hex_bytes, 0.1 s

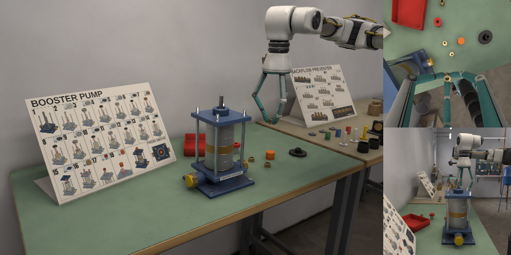R 252 271 929, 0 100 -1, 95 0 -30, 14, tips 0 -13 198, 12 7 199, -11 6 199. Camera 458, 0 31 95, 100 -1 0

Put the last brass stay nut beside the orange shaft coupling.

89B8648E480B81683EFFF800800800800800800800800800
